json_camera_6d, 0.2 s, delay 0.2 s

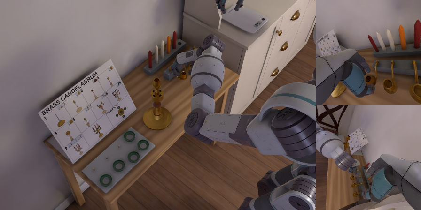R 338 -452 1705, 1 61 79, -99 12 -8, 40, tips 21 28 153, 30 88 155, 6 89 154. L 135 -173 1892, -3 58 82, 100 7 -1, 42, tips 21 -27 153, 30 -90 154, 6 -90 154. Base. Camera 1485, -1 -61 -79
{"right": {"position": [0.338, -0.452, 1.705], "rotation": [0.147, 0.779, -0.609, -0.989, 0.121, -0.083], "gripper": 0.040, "thumb": [0.021, 0.028, 0.153], "index": [0.030, 0.088, 0.155], "middle": [0.006, 0.089, 0.154]}, "left": {"position": [0.135, -0.173, 1.892], "rotation": [0.064, -0.813, 0.579, 0.997, 0.072, -0.009], "gripper": 0.042, "thumb": [0.021, -0.027, 0.153], "index": [0.030, -0.090, 0.154], "middle": [0.006, -0.090, 0.154]}, "base": [0.000, 0.000, 0.000]}

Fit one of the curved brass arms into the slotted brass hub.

{"right": {"position": [0.338, -0.452, 1.705], "rotation": [0.147, 0.780, -0.609, -0.989, 0.121, -0.083], "gripper": 0.040, "thumb": [0.021, 0.028, 0.153], "index": [0.030, 0.088, 0.155], "middle": [0.006, 0.088, 0.154]}, "left": {"position": [0.134, -0.167, 1.900], "rotation": [0.065, -0.814, 0.578, 0.997, 0.073, -0.009], "gripper": 0.042, "thumb": [0.022, -0.027, 0.153], "index": [0.030, -0.089, 0.154], "middle": [0.006, -0.090, 0.155]}, "base": [0.000, 0.000, 0.000]}
